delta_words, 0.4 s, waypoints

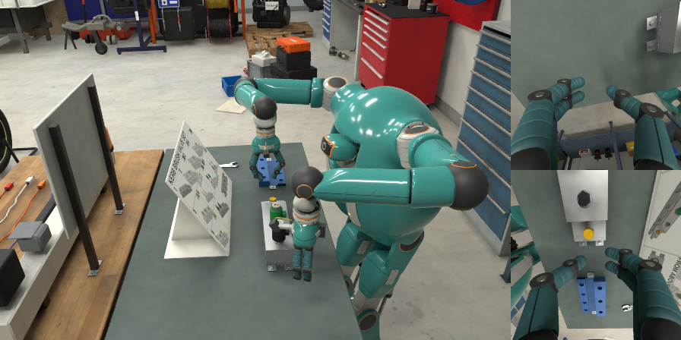R 14 695 1202, 1 100 2, -100 1 -4, 27, tips 0 -22 146, 12 21 146, -12 21 146. L 93 696 758, 0 100 0, 26 0 97, 31, tips 0 24 145, 12 -24 147, -12 -24 146. Base. Camera 830, -2 49 87, 100 4 0

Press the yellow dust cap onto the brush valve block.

R left 20 up 47 away 24 tipaway 0t500501500i500500500m500499500 L right 0 close 1t500500500i500500500m500500500 B500500500
